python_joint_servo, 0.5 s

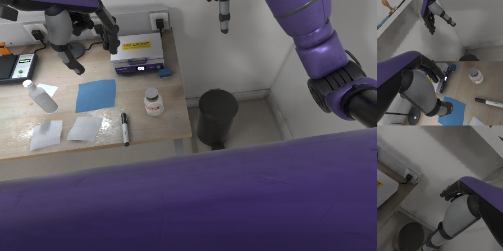R joints 57 18 -29 103 24 -107 33, 852 -233 228, 0 0 -100, 100 0 0, 168, tips 26 -18 216, 37 182 218, 7 183 219, -22 184 213, -49 181 180. L joints 56 33 -32 124 61 -99 15, 661 185 240, 1 2 -100, -70 71 1, 89, tips 26 -21 218, 41 -135 220, 11 -137 219, -17 -70 115, -37 -68 104. Torso joints 394. Camera 128 -11 664, 51 -8 -86, -15 -99 0
right.servo_j([1.000, 0.308, -0.500, 1.802, 0.412, -1.875, 0.568])
right.gripper.move(0.168)
right.move_thumb(0.026, -0.018, 0.216)
right.move_index(0.037, 0.182, 0.218)
right.move_middle(0.007, 0.183, 0.219)
right.move_ring(-0.022, 0.184, 0.213)
right.move_little(-0.049, 0.181, 0.180)
left.servo_j([0.970, 0.569, -0.560, 2.160, 1.059, -1.730, 0.271])
left.gripper.move(0.089)
left.move_thumb(0.026, -0.021, 0.218)
left.move_index(0.041, -0.135, 0.220)
left.move_middle(0.011, -0.137, 0.219)
left.move_ring(-0.017, -0.070, 0.115)
left.move_little(-0.037, -0.068, 0.104)
torso.move(0.394)

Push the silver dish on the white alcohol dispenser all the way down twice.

right.servo_j([1.000, 0.309, -0.500, 1.803, 0.412, -1.875, 0.569])
left.servo_j([0.904, 0.516, -0.630, 2.181, 1.146, -1.649, 0.072])
left.gripper.move(0.068)
left.move_thumb(0.027, -0.040, 0.217)
left.move_index(0.041, -0.128, 0.219)
left.move_middle(0.011, -0.129, 0.218)
left.move_ring(-0.018, -0.071, 0.112)
left.move_little(-0.036, -0.068, 0.101)
